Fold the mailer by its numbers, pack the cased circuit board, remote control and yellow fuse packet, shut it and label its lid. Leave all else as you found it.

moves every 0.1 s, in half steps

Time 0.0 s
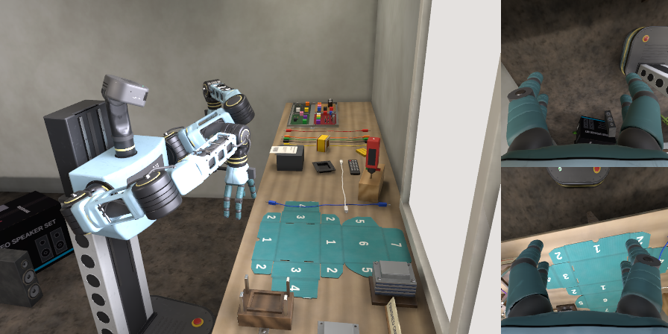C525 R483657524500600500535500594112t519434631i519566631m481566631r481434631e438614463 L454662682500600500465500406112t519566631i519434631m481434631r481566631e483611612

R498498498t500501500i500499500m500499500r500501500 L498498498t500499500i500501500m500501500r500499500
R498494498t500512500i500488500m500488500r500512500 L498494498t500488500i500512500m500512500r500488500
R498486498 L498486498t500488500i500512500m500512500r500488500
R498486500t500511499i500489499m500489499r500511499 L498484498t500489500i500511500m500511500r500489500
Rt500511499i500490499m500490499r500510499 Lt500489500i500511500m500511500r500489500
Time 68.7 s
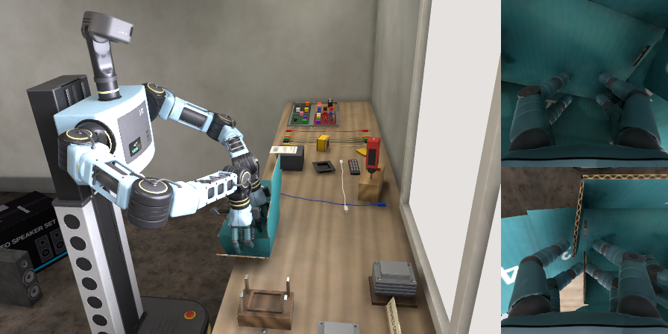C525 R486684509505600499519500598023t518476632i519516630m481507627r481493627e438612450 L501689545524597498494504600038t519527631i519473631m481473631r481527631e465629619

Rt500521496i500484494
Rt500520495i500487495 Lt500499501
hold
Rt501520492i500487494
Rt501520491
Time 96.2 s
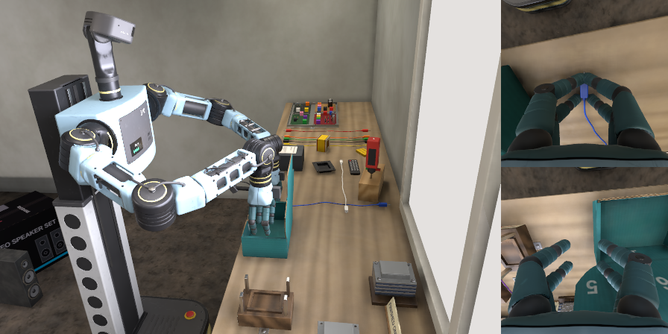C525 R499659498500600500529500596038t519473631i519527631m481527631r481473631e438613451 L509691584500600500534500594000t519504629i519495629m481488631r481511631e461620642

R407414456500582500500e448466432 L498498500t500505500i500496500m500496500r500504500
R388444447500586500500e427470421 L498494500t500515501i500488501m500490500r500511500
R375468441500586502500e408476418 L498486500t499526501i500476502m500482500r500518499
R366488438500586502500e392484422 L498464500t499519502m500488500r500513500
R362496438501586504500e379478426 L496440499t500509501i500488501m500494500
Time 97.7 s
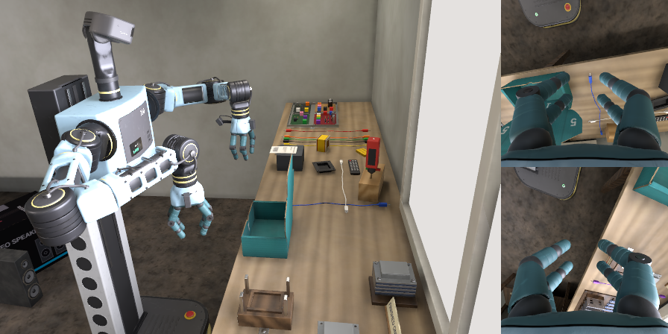C525 R454647477500600500599500516038t519473631i519527631m481527631r481473631e398602425 L485639585501600500534499594040t519528631i519472631m481472631r481528631e457602654

L422366505e493412507
L426374504e491410507
L446410501
L470450502
hold
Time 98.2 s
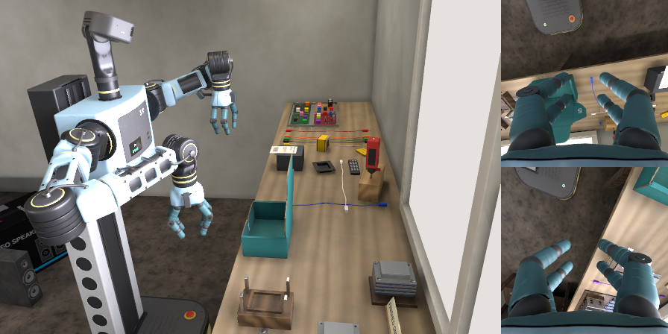C525 R453647477500600500599500516038t519473631i519527631m481527631r481473631e398602425 L472617585501600501534499594041t519528631i519472631m481472631r481528631e456587655

hold
hold
hold
B501498500
B504493500
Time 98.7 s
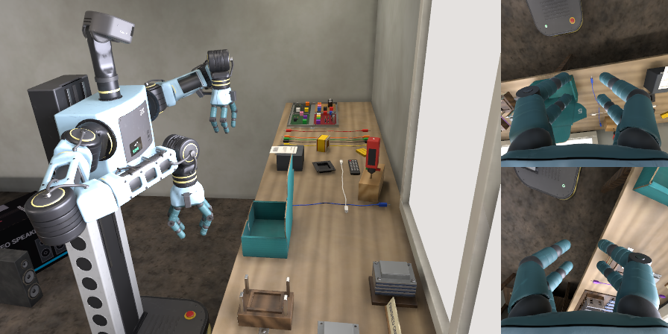C525 R454647477500600500599500516038t519473631i519527631m481527631r481473631e398602425 L472616585500600501534499594041t519528631i519472631m481472631r481528631e456587655

B509486500
B515479500
B520472500
B523465500
B527460501
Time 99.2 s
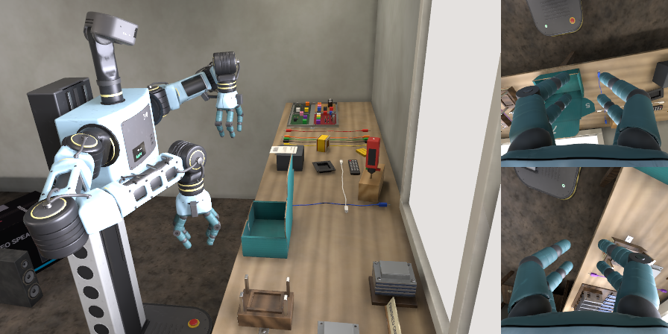C525 R459647466500600500599500517038t519473631i519527631m481527631r481473631e405602411 L477616574500600500534500594041t519528631i519472631m481472631r481528631e463587641

B530455501
B533450500
B536446500
B538444500
B539443501
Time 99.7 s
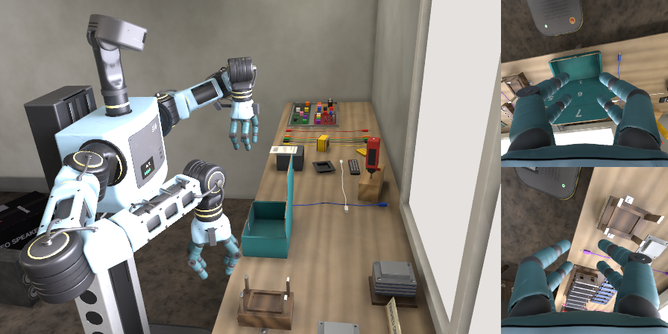C525 R472647437500600500599500517038t519473631i519527631m481527631r481473631e418602381 L490616545500600500534499594041t519528631i519472631m481472631r481528631e476587611

B539442501
B539442501
B538443500
B537445500
B535447500
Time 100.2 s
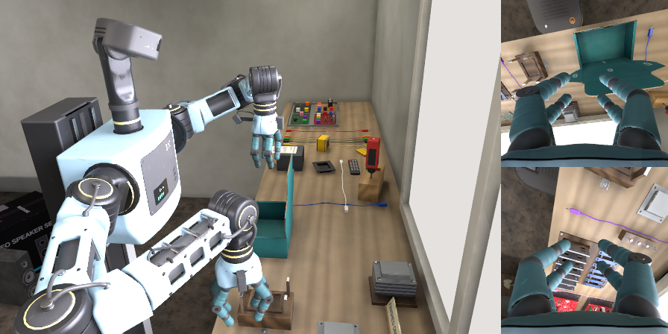C525 R487647403500600500599500517038t519473631i519527631m481527631r481473631e434602347 L505616511500600501534499594041t519528631i519472631m481472631r481528631e491587577

B533451500
B530456500
B526462501
B521468501
B517474500
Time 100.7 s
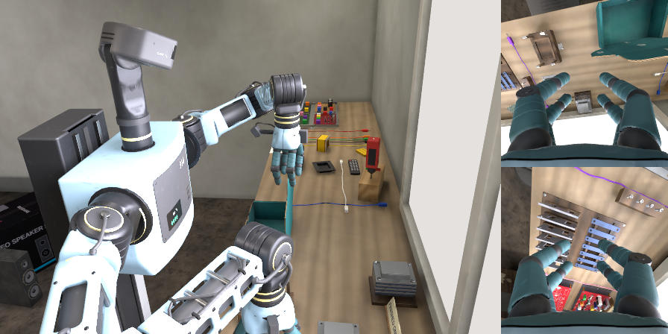C525 R500648374500600501599500517038t519473631i519527631m481527631r481473631e445602322 L518616482500600501534499594041t519528631i519472631m481472631r481528631e502587553

B513481500
B508488500
hold
hold
hold
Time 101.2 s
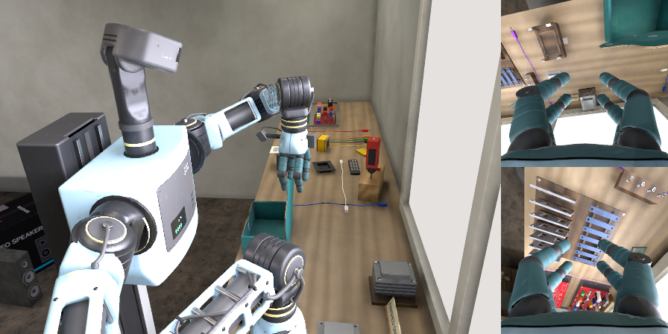C525 R503648368500600501599500517038t519473631i519527631m481527631r481473631e448602316 L521616476500600501534499594041t519528631i519472631m481472631r481528631e504587547

R538518485t500488500i500513500m500512500r500487500
R582538463t500476500i500524500m500524500r500476500
R616546446t500474500i500527500m500527500r500473500
R627538442
R631526442
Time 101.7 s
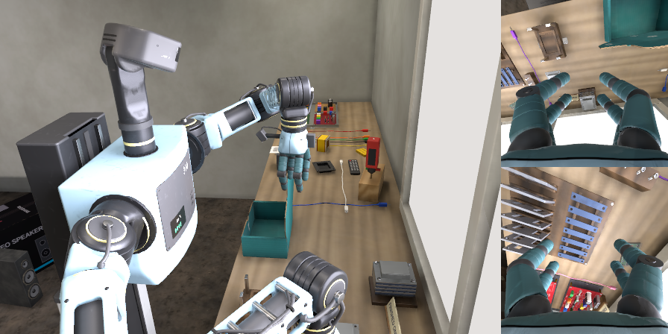C525 R519654361499600501599501517089t519447631i519552631m481552632r481448632e456606319 L521616477500600501534499594041t519528631i519472631m481472631r481528631e505587546

R631518442
R629522442
R626534444e581510547
R616558448497502496500
R603580454
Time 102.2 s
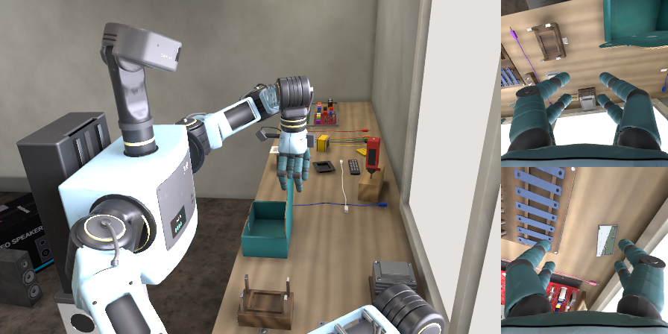C525 R546660350498600501599501517095t519445631i519555631m481556631r481444631e473610327 L521616477500600501534499594041t519528631i519472631m481472631r481528631e505587546

R584604462
R565612471
R538586481
hold
hold
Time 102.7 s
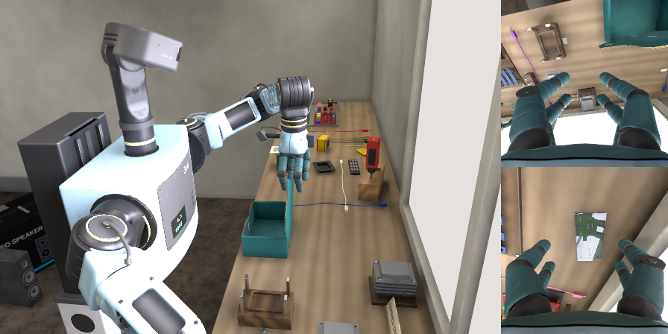C525 R559679344499600501599501516095t519445631i519556631m481556631r481444631e483615338 L521616477500600501534499594041t519528631i519472631m481472631r481528631e505587546

hold
R498500500498500498500
hold
hold
hold
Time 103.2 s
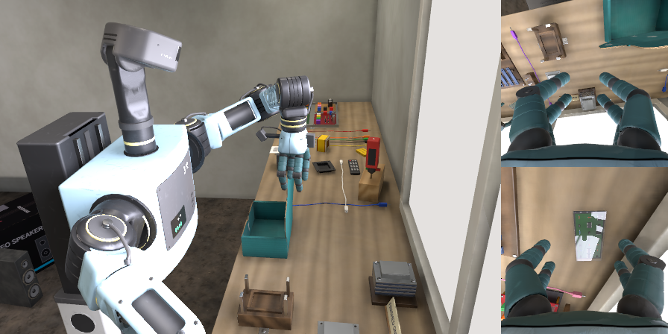C525 R559680343500600499599500516095t519445631i519556631m481556631r481444631e483615338 L521616477500600501534499594041t519528631i519472631m481472631r481528631e505587546

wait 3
R500498500
hold
hold
R498498500
hold
hold
R501520510t500505500i500495500m500495500r500505500
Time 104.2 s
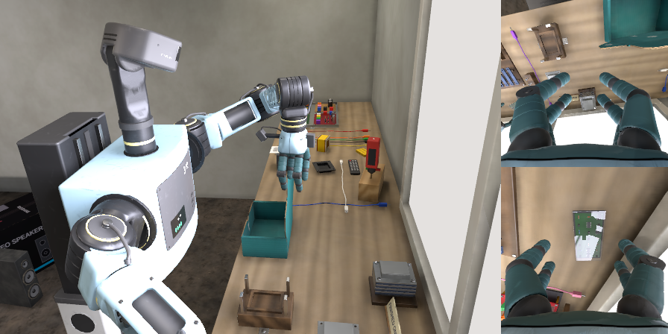C525 R559679343500600499599500516095t519445631i519555631m481556631r481444631e483615338 L521616477500600501534499594041t519528631i519472631m481472631r481528631e505587546

R507540519
R507556519t500505500i500495500m500495500r500505500
R504556512t500505500i500495500m500495500r500505500
R501544504t500505500i500495500m500495500r500505500
R498528500t500505500i500495500m500495500r500505500
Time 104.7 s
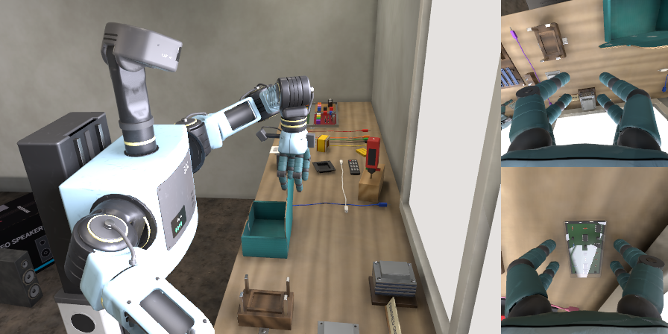C525 R560689346500600499599500516080t519452631i519549631m481549631r481451631e485619342 L521616477500600501534499594041t519528631i519472631m481472631r481528631e505587546

Rt500505500i500495500m500495500r500505500
R498504500t500505500i500495500m500495500r500505500
Rt500505500i500495500m500495500r500505500
Rt500505500i500495500m500495500r500505500
Rt500505500i500495500m500495500r500505500
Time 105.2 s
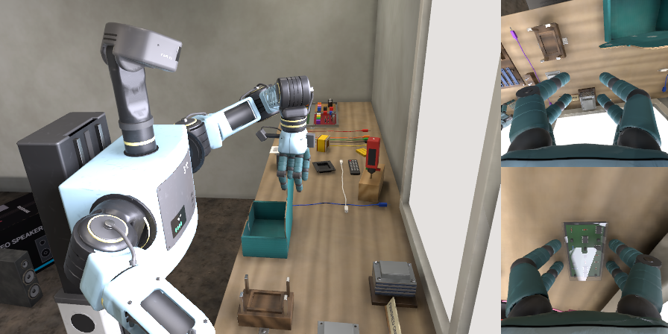C525 R560691346500600499599500516064t519461631i519541631m481541631r481459631e485620343 L521616477500600501534499594041t519528631i519472631m481472631r481528631e505587546

Rt500505500i500495500m500495500r500505500
Rt500505500i500495500m500495500r500505500
Rt500505500i500495500m500495500r500505500
Rt500505500i500495500m500495500r500505500
Rt500499500i500501500m500499500r500505500
Rt500501500i500498500m500498500r500501500
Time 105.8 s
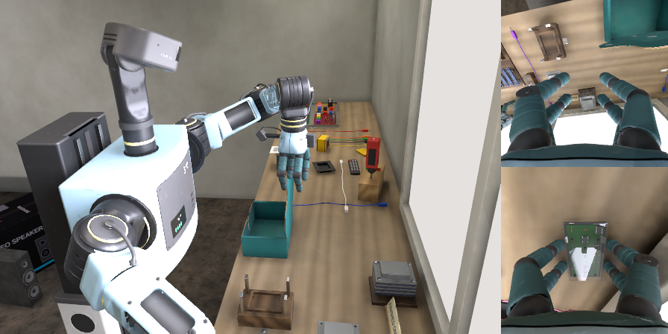C525 R560691346500600499599500516055t519466631i519537631m481537631r481465631e485620343 L521616477500600501534499594041t519528631i519472631m481472631r481528631e505587546

Rt500506499i500491499m500492499r500507499
Rt500511499i500484498m500485498r500513498
Rt500512498i500481497m500481497r500518497
R496494501r500517497 L478498503
R496484501 L445498508
R496464501 L433498511498500500500
R496438501 L449498509
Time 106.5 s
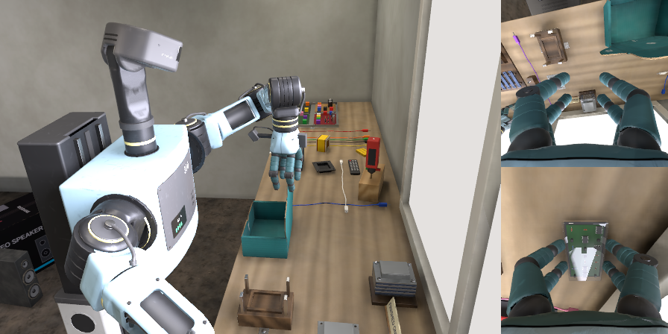C525 R560689346500600499599500516053t519467631i519536631m481535631r481466631e485619342 L514616478501600500534500594041t519528631i519472631m481472631r481528631e503587548

R489408506500488500500e490464471
R473386510500466500500e478456455 L490500501
R448376519500446502500e460454443
R421380529500434502500e443460437
R398394536500430502500e435464438 L496498501
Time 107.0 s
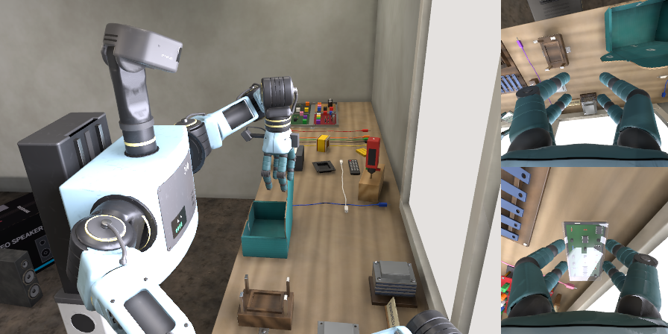C525 R554667349501600499592499540053t519467631i519536631m481535631r481466631e478611332 L512616478500600500534500594041t519528631i519472631m481472631r481528631e502587549

R385410542500428502500
R373424546501428504500
R369434548501428504500
R364444551501428504500
R362454551501428504500
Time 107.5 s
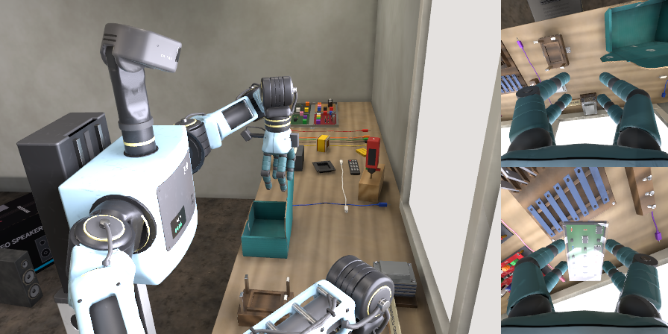C525 R529651358502600499560500580053t519467631i519536631m481535631r481466631e462605320 L511616478500600500534500594041t519528631i519472631m481472631r481528631e502587549

R358468552501428504500
R356482552501428504500
R379492545501440504500
R423498529501462504500
hold
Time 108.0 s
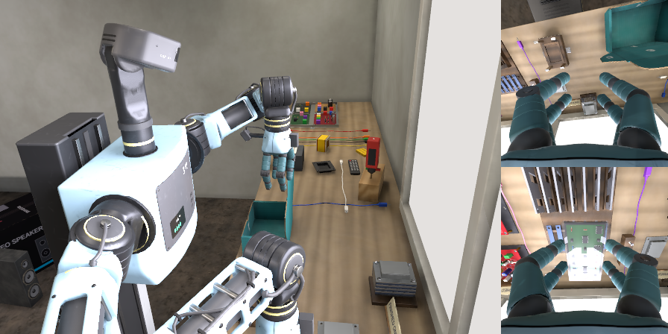C525 R503647367501600499519501598053t519467631i519536631m481535631r481466631e447601316 L511616478500600500534500594041t519528631i519472631m481472631r481528631e502587549

hold
hold
hold
hold
hold
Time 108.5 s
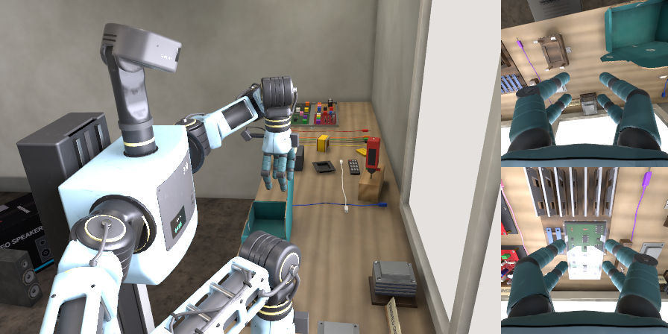C525 R502647368500600499517501599053t519467631i519536631m481535631r481466631e447601316 L511616478500600500534500594041t519528631i519472631m481472631r481528631e502587549

B499501500
B496506500
B492513500
B487521500
B482529500
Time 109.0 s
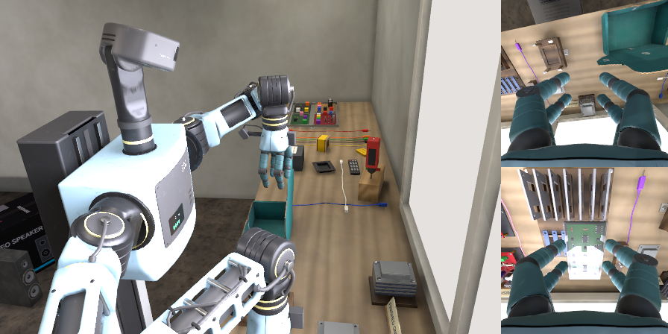C525 R500647373500600500517500599053t519467631i519536631m481535631r481466631e445601321 L509616483500600500534500594041t519528631i519472631m481472631r481528631e499587555

B477536500
B473541500
B470546500
B468550500
B466554500
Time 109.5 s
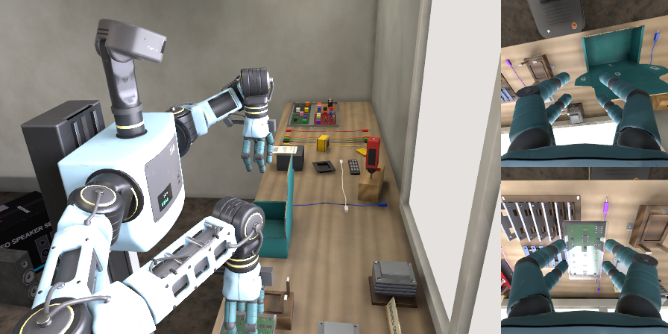C525 R489647398500600500517500599053t519467631i519536631m481535631r481466631e434601346 L498616508500600500534500594041t519528631i519472631m481472631r481528631e489587580

B464556500
B463558500
B462559500
B462560500
B463559500
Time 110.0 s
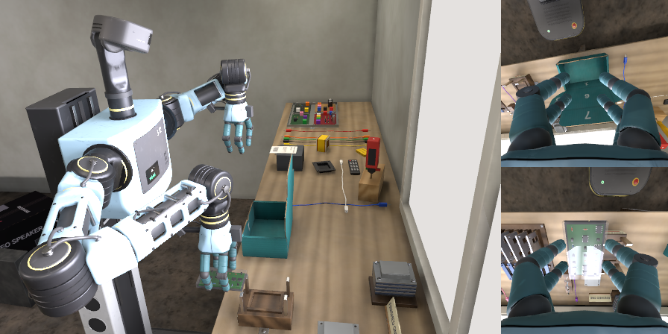C525 R474647433500600499517501599053t519467631i519536631m481535631r481466631e419601381 L484616543500600500534500594041t519528631i519472631m481472631r481528631e474587614

B464556500
B466553500
B468550500
B471545499
B474540500
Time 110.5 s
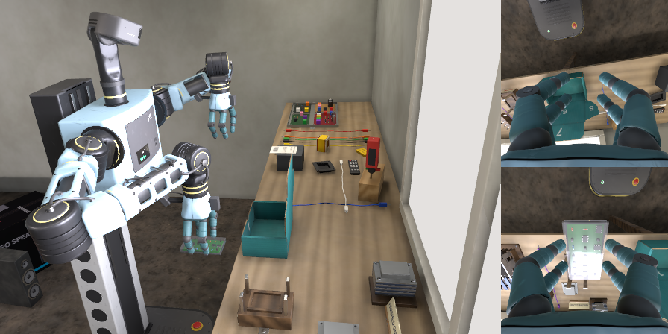C525 R461647464500600499517501599053t519467631i519536631m481535631r481466631e406601411 L471616574500600500534500594041t519528631i519472631m481472631r481528631e461587645

B478534500
B482528500
B487521500
B492514500
B496506500
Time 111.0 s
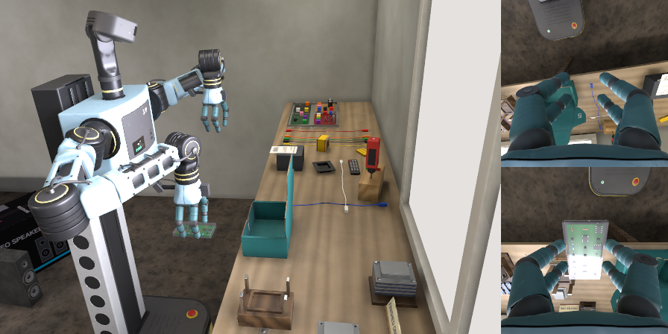C525 R455647479500600499517501599053t519467631i519536631m481535631r481466631e400601427 L464616589500600499534501594041t519528631i519472631m481472631r481528631e455587660

hold
R497500496
hold
hold
hold
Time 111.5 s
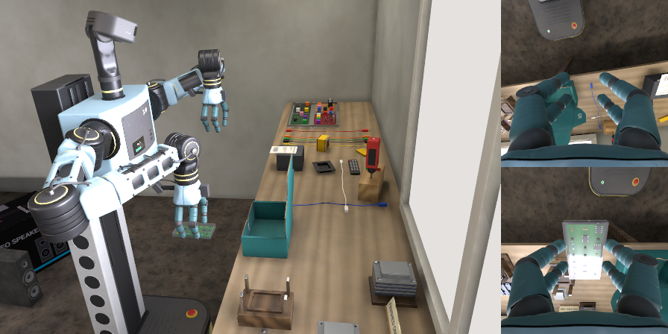C525 R454647479500600499517501599053t519467631i519536631m481535631r481466631e399601427 L464616589500600500534500594041t519528631i519472631m481472631r481528631e454587660

hold
hold
R533512534
R568526569500500498500
R596534596
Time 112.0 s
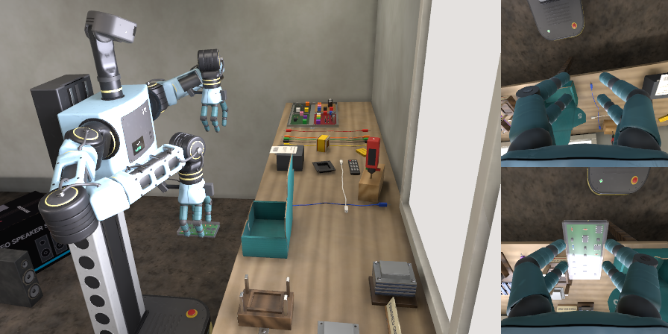C525 R459648483500600500517500599053t519467631i519536631m481535631r481466631e407604429 L464616589500600500534500594041t519528631i519472631m481472631r481528631e454587660

R606534607499500496500
R608528610
R606522611499500494500
R606512611501500494500
R608506610e602500607
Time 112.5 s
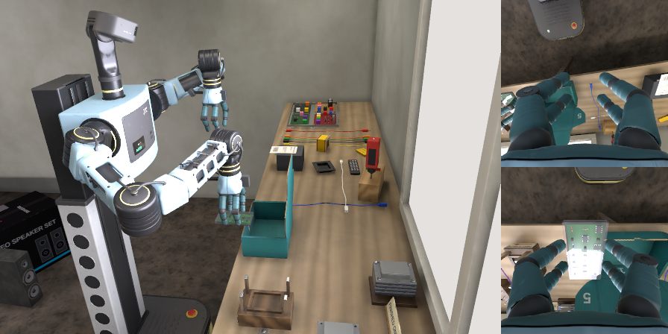C525 R482654505501600499517501599053t519467631i519536631m481535631r481466631e434612447 L464616589500600500534500594041t519528631i519472631m481472631r481528631e454587660

R608504610501498494500
R606512607
R587546591499500492500
R568582569
R538612541501500494500
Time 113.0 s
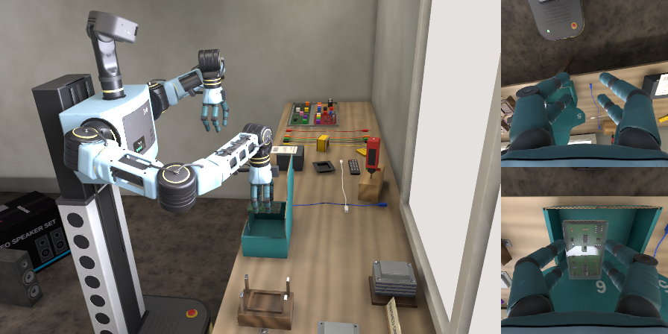C525 R502661526503600499517501599053t519467631i519536631m481535631r481466631e450613469 L464616590500600500534500594041t519528631i519472631m481472631r481528631e454587660

R519622518
R505626503
R498622498
R496596499
R496562499
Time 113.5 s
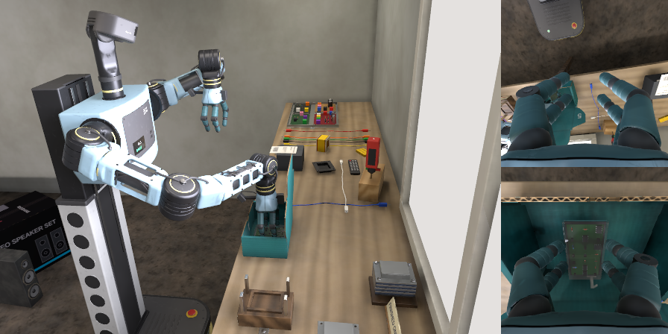C525 R505686529504600499516500599053t519467631i519536631m481535631r481466631e448623475 L464616589500600500534500594041t519528631i519472631m481472631r481528631e454587660

R498530498
hold
hold
hold
Rt500505499i500491499m500491499r500508499
Rt500500501i500499500m500499500r500499500
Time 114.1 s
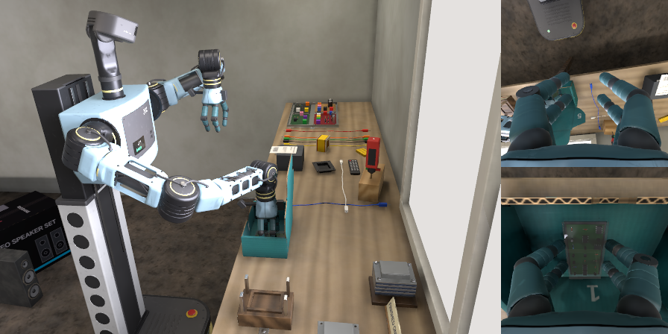C525 R505690529505600499516500599053t519466631i519536631m481536631r481466631e447624476 L464616589500600500534500594041t519528631i519472631m481472631r481528631e454587660

Rt500498500i500502500m500502500r500498500
Rt500496500i500504500m500504500r500496500
Ri500504500m500504500
Rt500497500r500497500
Rt500498500i500501500m500501500
Rt500498500
R498496498i500499500r500499500
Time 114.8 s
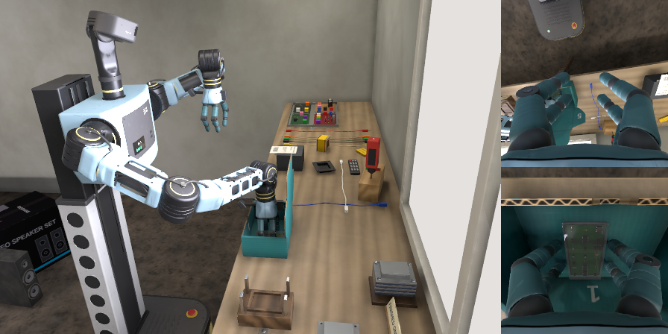C525 R505690528505600499516500599063t519461631i519540631m481540631r481461631e447624476 L464616589500600500534500594041t519528631i519472631m481472631r481528631e454587660

R498494498
R498482498
R498464498
R498430498e511468488
R498386498e516450484
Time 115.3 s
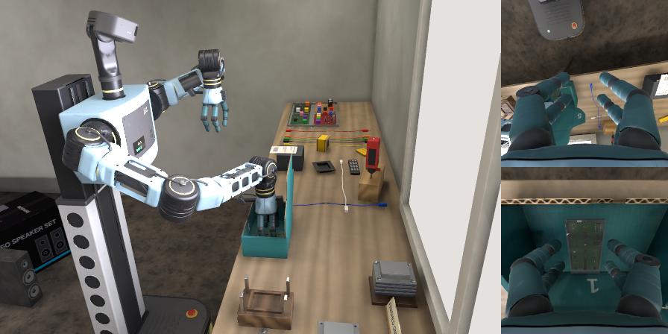C525 R504685528505600499516500599063t519460631i519540631m481540631r481461631e448622474 L464616589500600500534500594041t519528631i519472631m481472631r481528631e454587660

R489356493500516500500e513444476
R472346484502542502500e506448467
R445356469503568504500e493460452
R421374454505582503500e481468438
R401396443505586503500e466458416
